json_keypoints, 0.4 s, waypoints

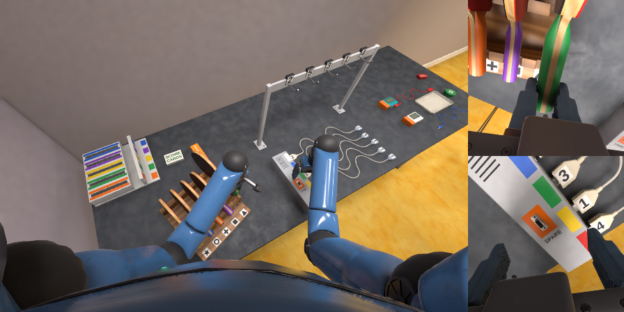R 500 -292 148, 0 0 -100, 0 -100 0, 94. L 418 7 181, 3 1 -100, 76 -64 2, 22. Base. Camera 100 2 927, 53 1 -84, 3 -100 0
{"right": {"points": [500.5, -292.3, 268.4, 500.5, -235.4, 148.4, 500.4, -349.4, 148.4]}, "left": {"points": [413.9, 6.4, 300.6, 433.8, -6.4, 181.0, 401.4, 21.0, 180.2]}, "base": [0.0, 0.0, 0.000]}

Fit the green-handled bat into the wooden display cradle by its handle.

{"right": {"points": [500.5, -292.2, 268.5, 500.5, -235.2, 148.5, 500.5, -349.2, 148.5]}, "left": {"points": [402.5, -9.7, 265.1, 410.6, -15.6, 145.1, 395.3, -2.1, 145.1]}}
